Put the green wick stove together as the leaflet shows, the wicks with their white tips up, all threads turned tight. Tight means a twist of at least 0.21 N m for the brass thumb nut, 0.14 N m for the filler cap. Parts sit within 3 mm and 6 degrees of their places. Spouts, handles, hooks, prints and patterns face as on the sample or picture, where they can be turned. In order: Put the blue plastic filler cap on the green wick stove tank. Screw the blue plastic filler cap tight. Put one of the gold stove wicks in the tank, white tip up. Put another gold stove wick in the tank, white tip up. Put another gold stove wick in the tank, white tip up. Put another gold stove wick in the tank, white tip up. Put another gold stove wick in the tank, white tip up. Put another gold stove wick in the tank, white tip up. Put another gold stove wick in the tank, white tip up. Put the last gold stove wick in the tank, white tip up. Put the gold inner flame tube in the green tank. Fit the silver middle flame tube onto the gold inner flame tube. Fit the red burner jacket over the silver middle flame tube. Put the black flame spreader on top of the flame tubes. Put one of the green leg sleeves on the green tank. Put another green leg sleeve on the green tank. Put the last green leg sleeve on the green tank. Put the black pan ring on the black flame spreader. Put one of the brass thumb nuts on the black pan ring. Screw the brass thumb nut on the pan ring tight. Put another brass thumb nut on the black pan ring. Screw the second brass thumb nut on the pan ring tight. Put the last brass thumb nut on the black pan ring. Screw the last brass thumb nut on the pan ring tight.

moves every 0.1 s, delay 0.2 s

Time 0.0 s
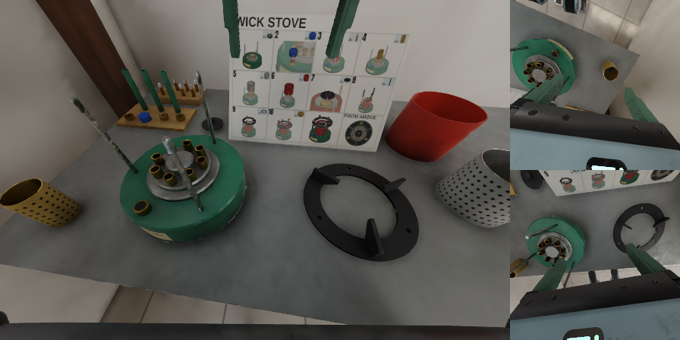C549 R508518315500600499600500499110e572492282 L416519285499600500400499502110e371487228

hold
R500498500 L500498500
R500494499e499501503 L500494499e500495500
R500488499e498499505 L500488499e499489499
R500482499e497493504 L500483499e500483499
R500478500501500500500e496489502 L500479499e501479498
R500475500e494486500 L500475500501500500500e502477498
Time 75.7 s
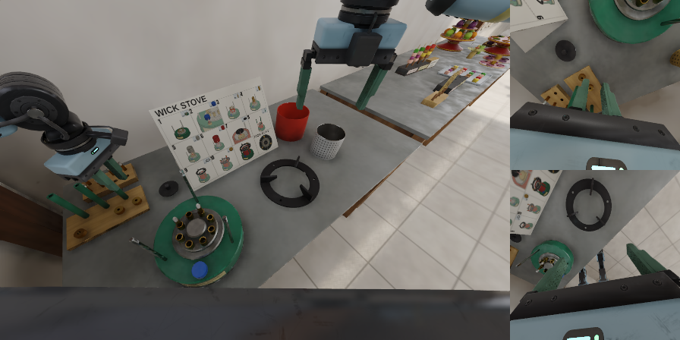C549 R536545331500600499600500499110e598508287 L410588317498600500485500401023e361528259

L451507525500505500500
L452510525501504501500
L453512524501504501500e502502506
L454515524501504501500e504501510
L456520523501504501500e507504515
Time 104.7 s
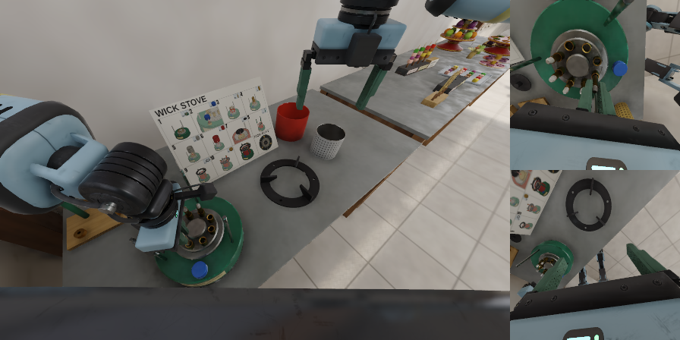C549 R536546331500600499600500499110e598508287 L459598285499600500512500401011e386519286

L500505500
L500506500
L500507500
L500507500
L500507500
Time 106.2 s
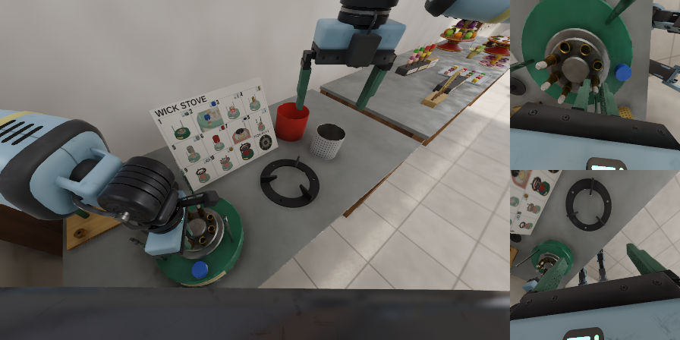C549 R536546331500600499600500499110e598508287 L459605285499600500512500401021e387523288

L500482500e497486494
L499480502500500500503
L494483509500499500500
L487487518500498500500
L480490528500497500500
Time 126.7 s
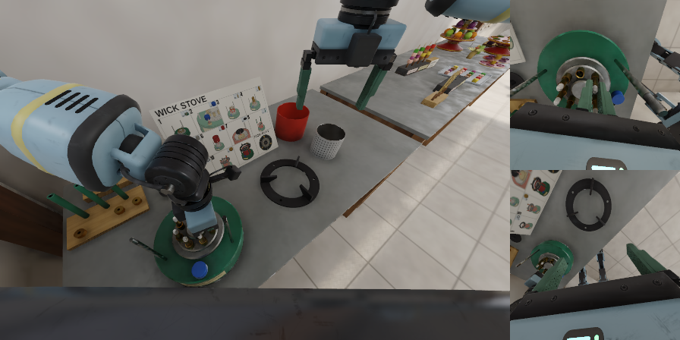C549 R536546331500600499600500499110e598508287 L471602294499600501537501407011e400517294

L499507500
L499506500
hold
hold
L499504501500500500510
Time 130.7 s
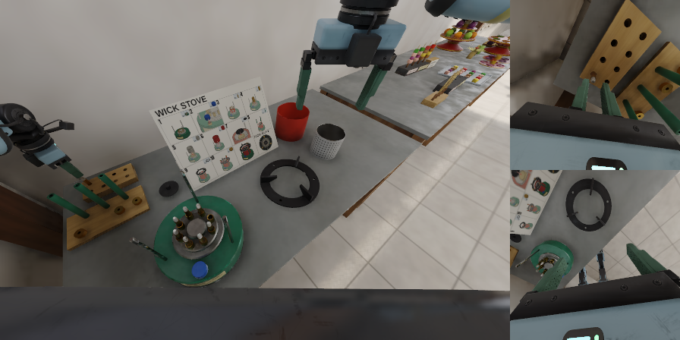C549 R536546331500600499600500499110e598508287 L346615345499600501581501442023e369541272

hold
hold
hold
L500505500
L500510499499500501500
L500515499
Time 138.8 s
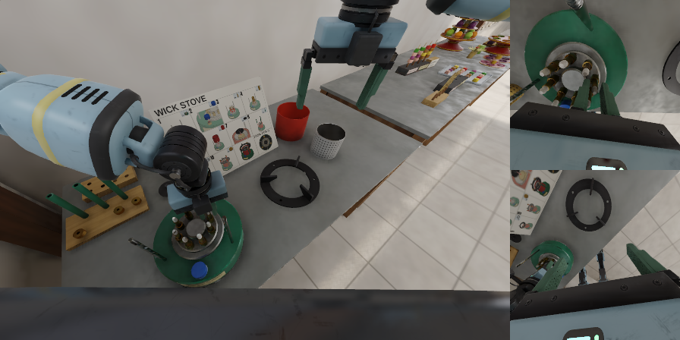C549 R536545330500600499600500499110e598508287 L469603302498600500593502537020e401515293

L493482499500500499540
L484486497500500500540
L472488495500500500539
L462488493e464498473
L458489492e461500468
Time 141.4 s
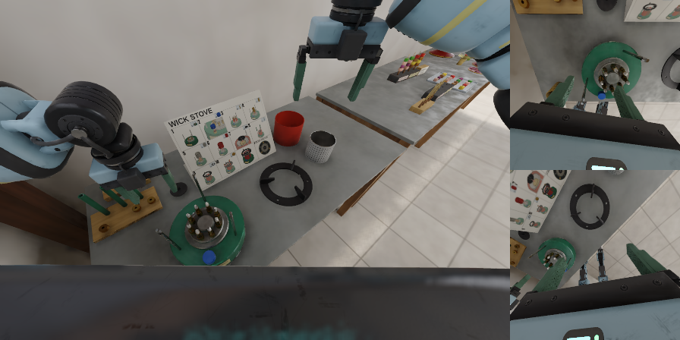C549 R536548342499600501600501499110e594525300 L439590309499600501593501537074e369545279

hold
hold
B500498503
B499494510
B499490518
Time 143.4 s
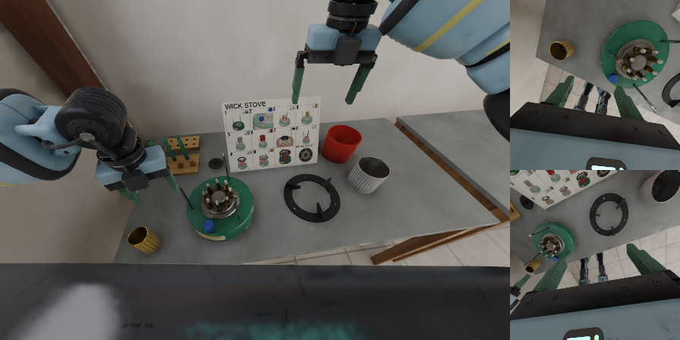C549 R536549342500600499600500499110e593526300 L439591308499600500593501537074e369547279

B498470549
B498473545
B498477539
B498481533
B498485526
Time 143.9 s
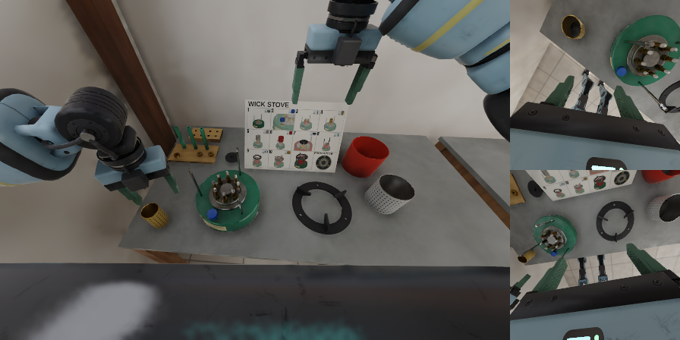C549 R536549342500600499600500499110e593526301 L439591308499600500593501537074e369547279

B499489519
B500493511
hold
hold
hold
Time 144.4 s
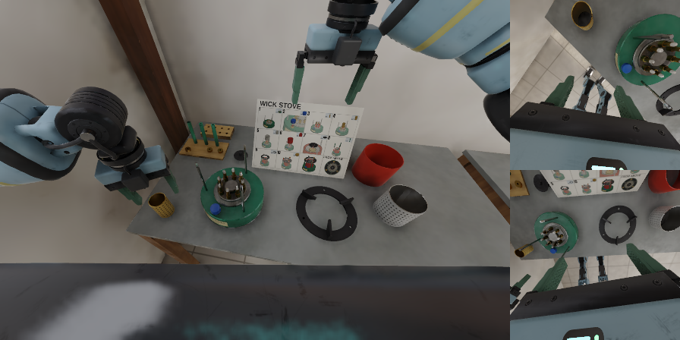C549 R536549342500600499600500499110e593526301 L439591308499600500593501537074e369547279

hold
hold
hold
hold
L499501500
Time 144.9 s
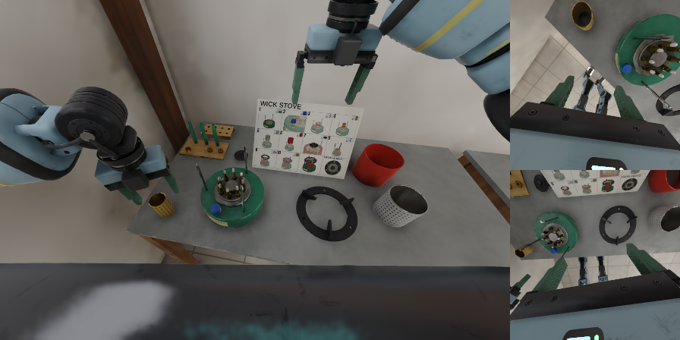C549 R536549342500600499600500499110e593526300 L439591308499600500593501537074e370547279

L497504502500498500500
L493509505500496500500
L487517510500492500500
L481524515500489500500
L477530518500486500500
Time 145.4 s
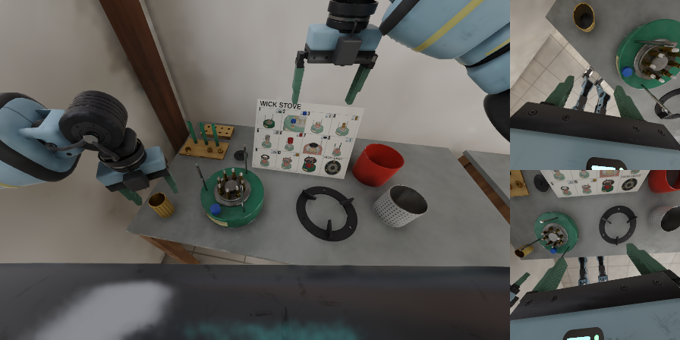C549 R536549342500600499600500499110e593526300 L437594310499600500591501541074e369547278

L474534520501485499500
L473535521501484499500
L473535520501484500500
L475534519501485500500
L476531518501486500500
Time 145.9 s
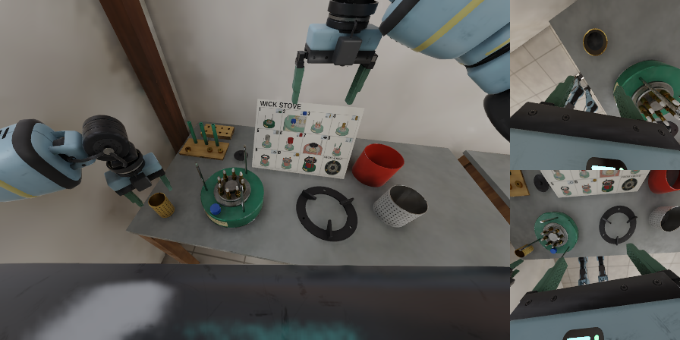C549 R536549342500600499600500499110e593526300 L424611321500600500576500565074e365553271

L479526516501488500500
L484520512500491500500
L490514508500494500500
L494508505501496500500
L497503502
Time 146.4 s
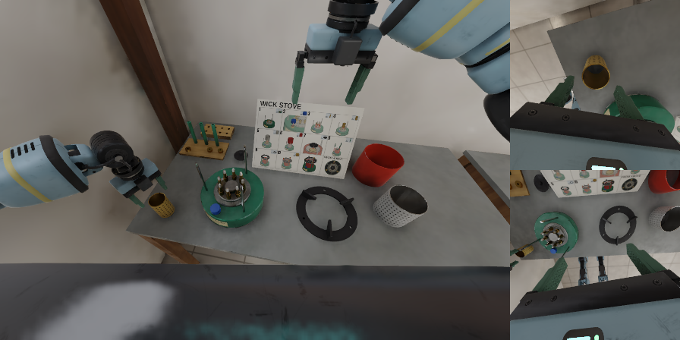C549 R536549342500600499600500499110e593526300 L413626329500600500560500580074e365558270

L499501501
hold
hold
hold
L502503499e501498503
L503508499499500501500
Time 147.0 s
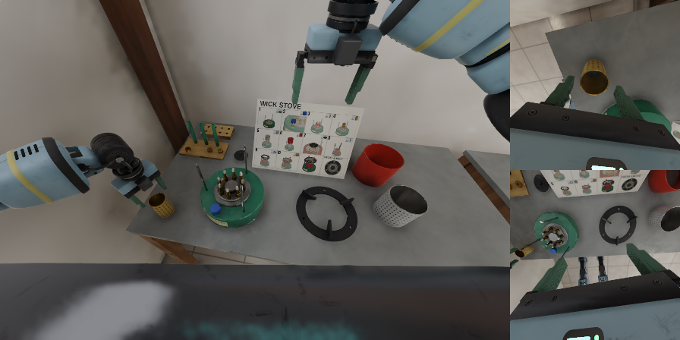C549 R536549342500600499600500499110e593526300 L412627330500600501558499581074e365559269

L502512499
L502514499
L501516499
L500515500
L500512500
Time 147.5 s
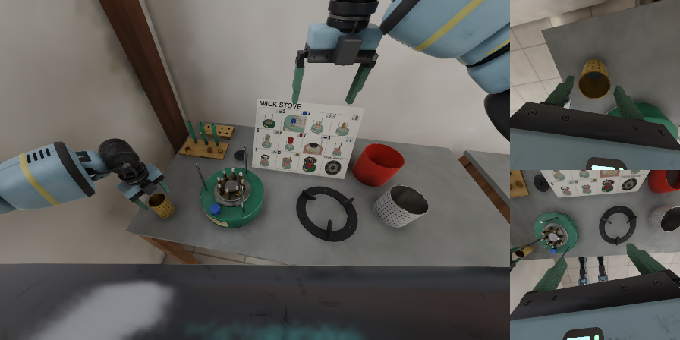C549 R536549342500600499600500499110e593526300 L413633329499600500558500581074e366559271

L500508500
L500504500
hold
hold
L500500500500500500475
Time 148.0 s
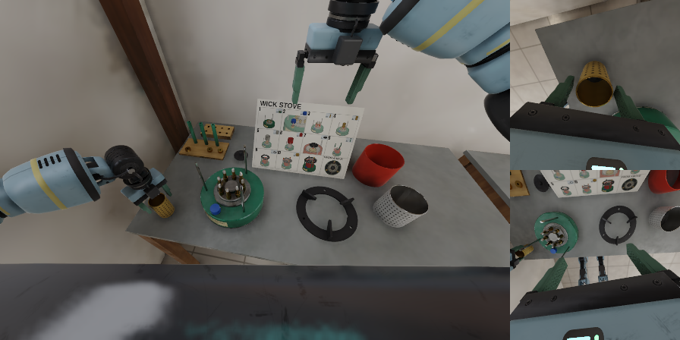C549 R536549342500600499600500499110e593526300 L413637329499600500558500581074e367562271

hold
hold
hold
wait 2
L501493500
L502485499
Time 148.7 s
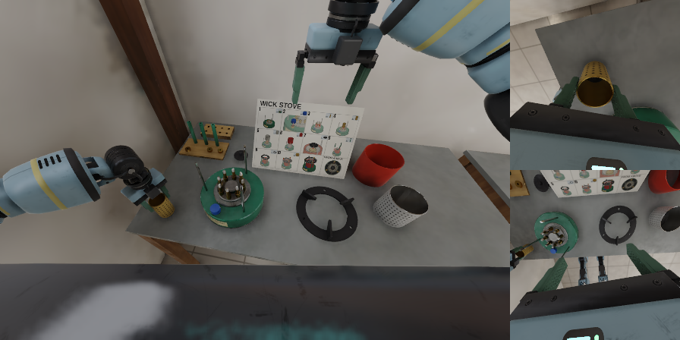C549 R536549342500600499600500499110e593526300 L413638329499600500558500581058e367562271

L510475497500502500500
L519468493499505500500
L531467490499508500500
L539470489500511500500
L544471492500513500500e515493522
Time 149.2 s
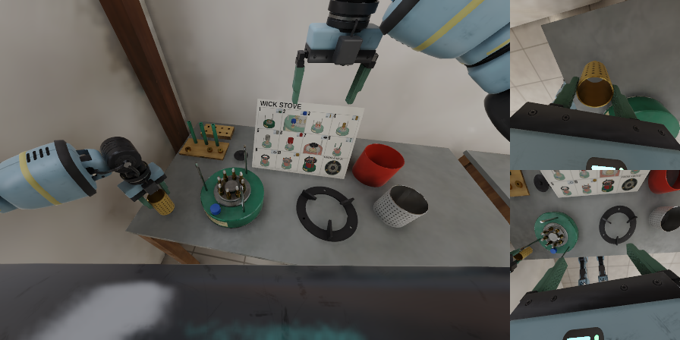C549 R536549342500600499600500499110e593526300 L417628328499600500561500579058e366559272

L544472497499514500500e520492527
L544471502499514500500e524492530
L544472505499515500500
L544471508500515500500
L544470510500515500500
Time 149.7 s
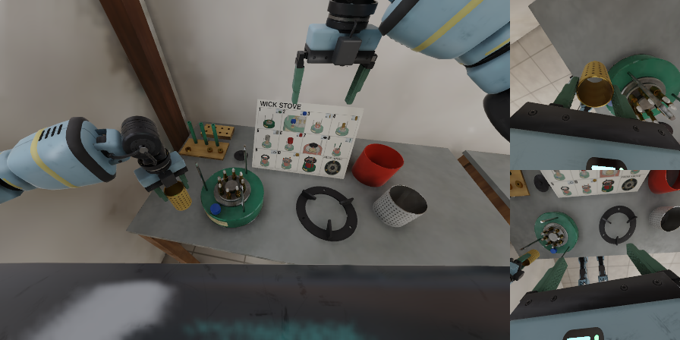C549 R536549342500600499600500499110e593526301 L440612325499600500578501562058e375556284

L542471513500515499500
L540472516500514499500
L537473520500512500500
L534477523500511500500
L528488521500510500500
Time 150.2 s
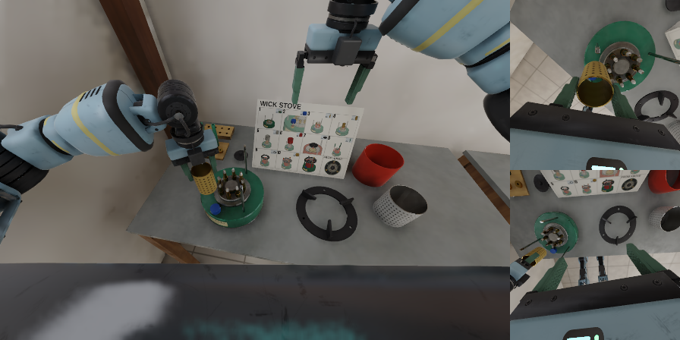C549 R536549342500600499600500499110e593526300 L464596331499600500593501538058e394550300

L521501518501509499500
L513514513501505499500
L507522507
L503520503500500500500
L501513501
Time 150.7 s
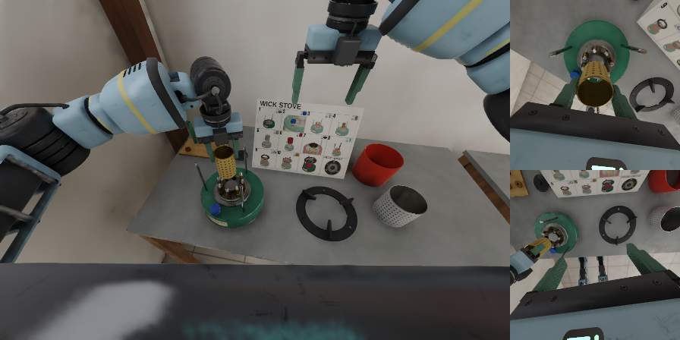C549 R536549342500600499600500499110e593526300 L478592341499600500598501522058e409548307

L500506500
hold
hold
hold
hold
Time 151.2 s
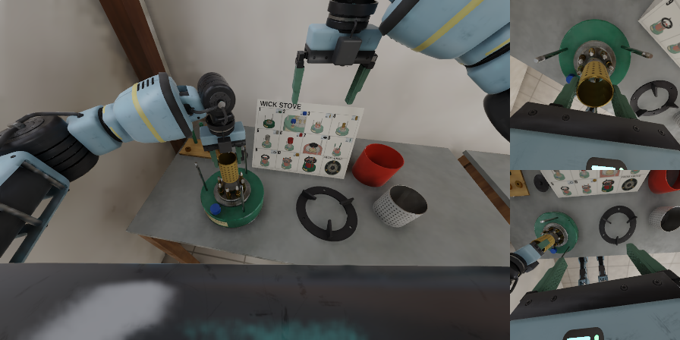C549 R536549342500600499600500499110e593526300 L478599342499600500598501522058e410551307

L499507500
L499515499
L499522499
L499525500
L499521500
L500514500
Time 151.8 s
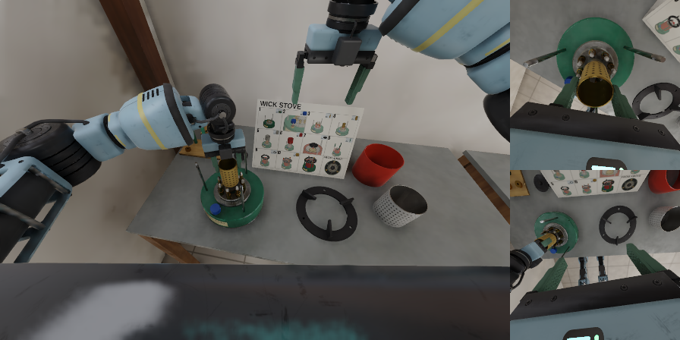C549 R536549342500600499600500499110e593526300 L478606341499600500598501522058e410554306

L500506500
hold
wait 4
L501501500
L501503500
L500505500
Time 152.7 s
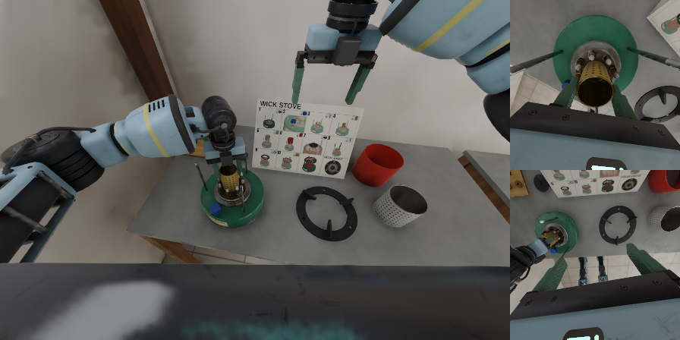C549 R536549342500600499600500499110e593526300 L478611341499600500598501522058e410557306

L500506500
L500506500
L500506500e500499500
L500505500
L500505500
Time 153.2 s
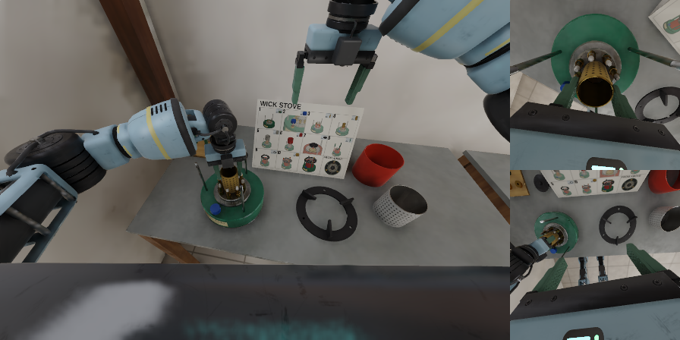C549 R536549342500600499600500499110e593526300 L478614341499600500598501522058e410558306

L500506500
L500500500
hold
hold
hold
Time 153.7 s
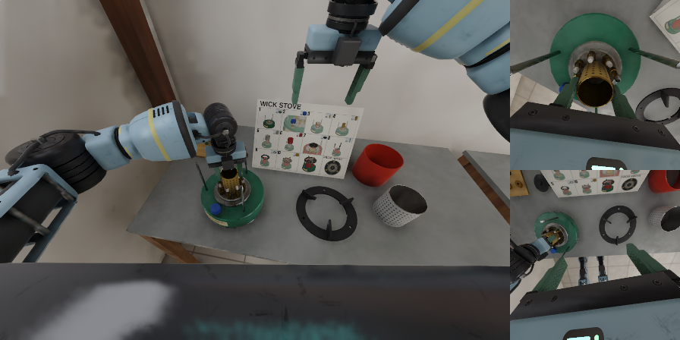C549 R536549342500600499600500499110e593526301 L478615342499600500598501522058e410558306

hold
hold
R505504500500501500460e506497497 L500500500500500500512
R511509499500503500460e513494493 L500499500
R520517498500505500460e523496488 L500493500
R528524498500507500460e529497484 L500485500
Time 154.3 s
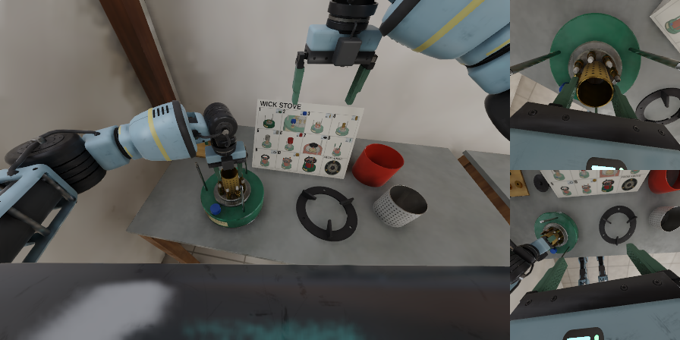C549 R537550342500600499600500498109e594525300 L478615341499600500598501522066e410558306

R535531498500509500460e532502482 L500480500
R538532498500509500460e533510481 L499476500
R539535497500509500472 L490479495
R538535497500510500500 L480483491
R538533497500510500500 L467483486
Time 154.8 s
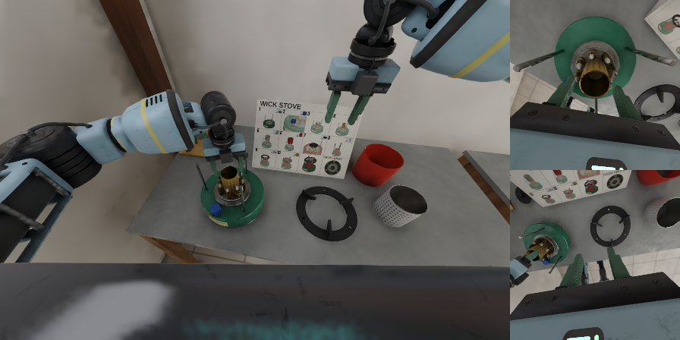C549 R553564341500600499599500485037e609526291 L478607341499600500598501522070e410554306

R539533497500510500500 L458483482
R539534497500510500500 L454483480
R538534497500510500500 L455483480
R539534498500509500500 L461486483
R539533498500509500500 L469489487
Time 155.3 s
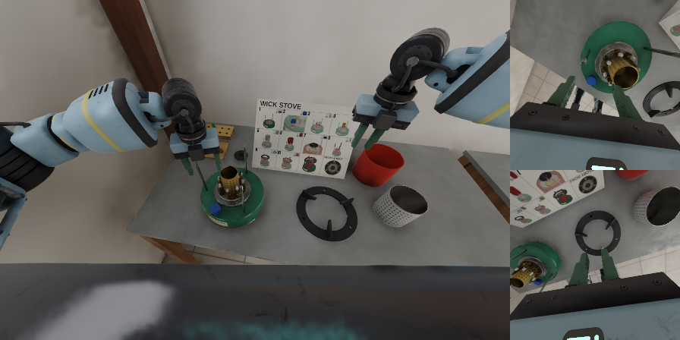C549 R574582339499600500594500466024e624536280 L460597334499600501598501522070e392550298

R539534498500510500500 L479492491
R539534498501510499500 L487495494
R538534497501510499500
R538533497500510500500
R538533498500509500500 L500500500
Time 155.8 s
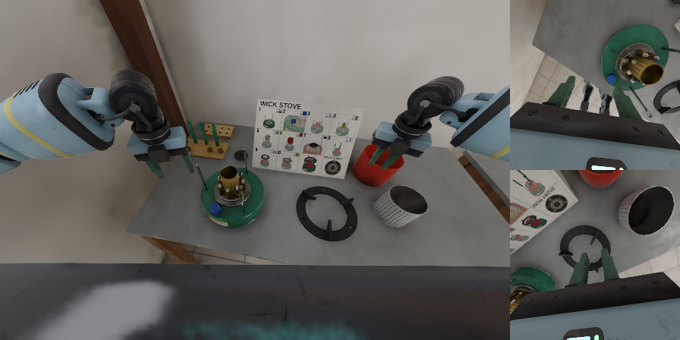C549 R595601338500600500586500450024e632544270 L444592327499600500598501522070e379548289

R535531498500508500500
R530526498500508500500
R524521499501506500500
R516514499501504499500
R510508499500503499500
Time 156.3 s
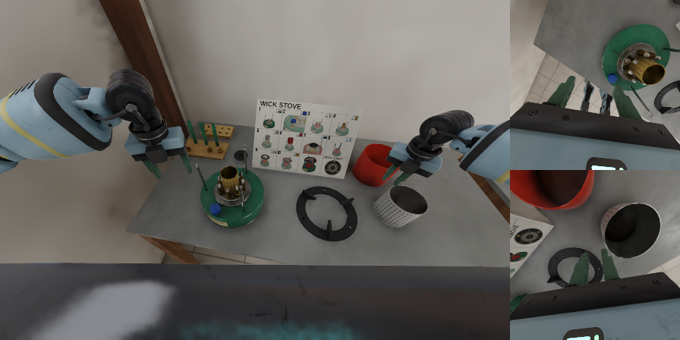C549 R615618336499600500576500436024e636549263 L444592327499600500598501522070e378548288

R504503500
hold
hold
R500500500
hold
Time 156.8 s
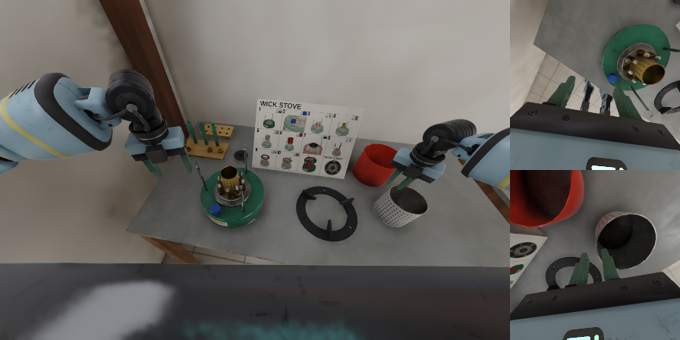C549 R620623336500600500573500432024e636550262 L444592327499600500598501522070e378548288

hold
R500504499
R499509497
R500513497500500501500
R500515498
R500516500
R500515500
R500511500
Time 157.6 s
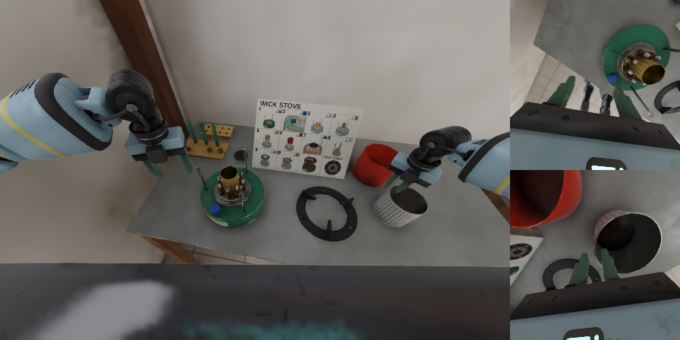C549 R620628335499600500574501432024e636552262 L444592327499600500598501522070e378548288

R500508500
hold
R500501500
R500500500500500500476
hold
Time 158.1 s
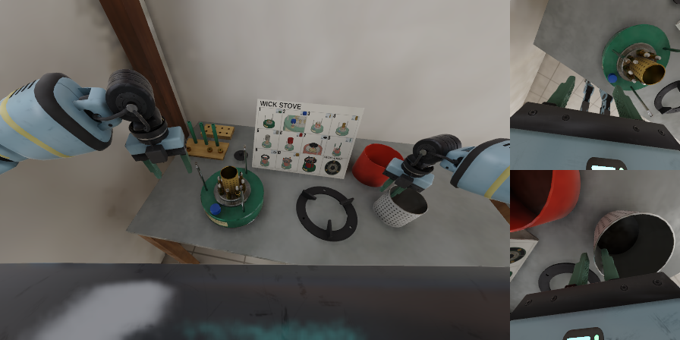C549 R620633335499600500573501432024e635554263 L444592327499600500598501522070e378548288

hold
hold
hold
hold
R499494501
R496487501e501492500
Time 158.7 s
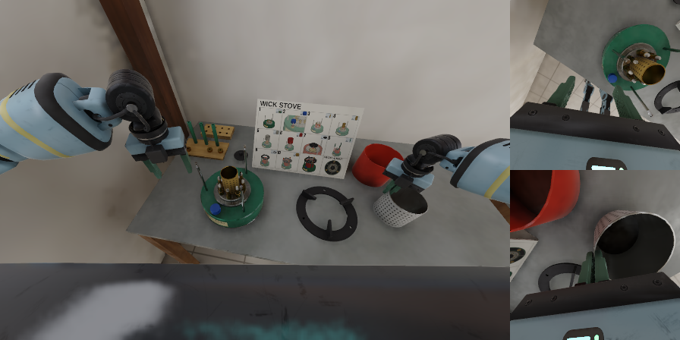C549 R620633335500600500573500432003e635554263 L444592327499600500598501522070e378548288

R485478502500502500500
R473472503500505499500
R463471504500507499500
R458472506500508500500
R456473506499508500500
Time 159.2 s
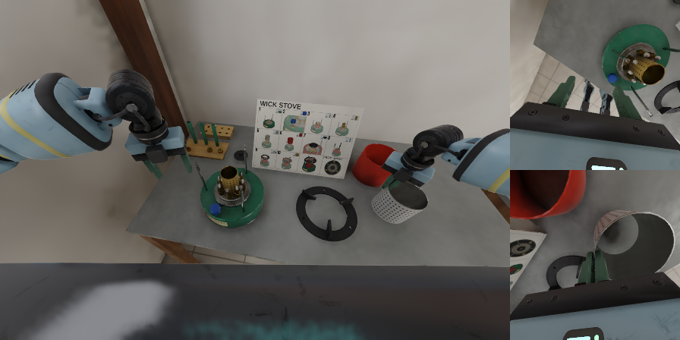C549 R613625336500600501571501430003e635551264 L444592327499600500598501522070e378548288

R455474506499507500500
R454475506500507500500
R453477506500507501500e484491523
R453478507500508501500
R452479507500509500500
